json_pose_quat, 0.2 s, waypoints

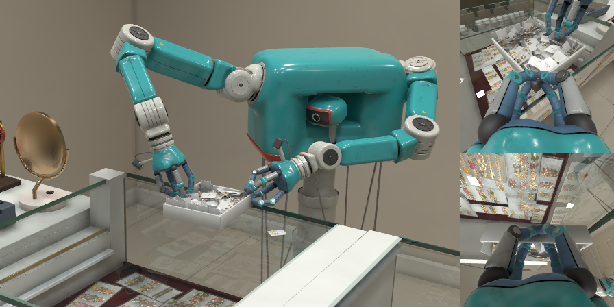R 370 -496 971, 25 30 -92, -15 95 27, 7, tips 0 -6 122, 8 0 122, 0 15 122, -14 0 122. L 400 -330 984, 15 -93 -34, -67 -35 65, 19, tips 0 10 122, 8 0 122, 0 -23 122, -20 0 122. Camera 2089 -806 1640, -92 23 -30, 24 97 3
{"right": {"position": [0.370, -0.496, 0.971], "rotation": [0.136, -0.056, 0.978, 0.146], "gripper": 0.007, "thumb": [0.000, -0.006, 0.122], "index": [0.008, 0.000, 0.122], "middle": [0.000, 0.015, 0.122], "ring": [-0.014, 0.000, 0.122]}, "left": {"position": [0.400, -0.330, 0.984], "rotation": [0.508, 0.778, -0.256, 0.266], "gripper": 0.019, "thumb": [0.000, 0.010, 0.122], "index": [0.008, 0.000, 0.122], "middle": [0.000, -0.023, 0.122], "ring": [-0.020, 0.000, 0.122]}}

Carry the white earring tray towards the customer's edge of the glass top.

{"right": {"position": [0.371, -0.495, 0.971], "rotation": [0.140, -0.057, 0.977, 0.152], "gripper": 0.000, "thumb": [0.001, 0.007, 0.115], "index": [-0.025, -0.002, 0.092], "middle": [0.003, -0.015, 0.099], "ring": [0.019, -0.002, 0.094]}, "left": {"position": [0.400, -0.330, 0.983], "rotation": [0.507, 0.780, -0.255, 0.264], "gripper": 0.041, "thumb": [0.000, 0.028, 0.123], "index": [0.028, 0.000, 0.123], "middle": [0.000, -0.029, 0.123], "ring": [-0.028, 0.000, 0.123]}}
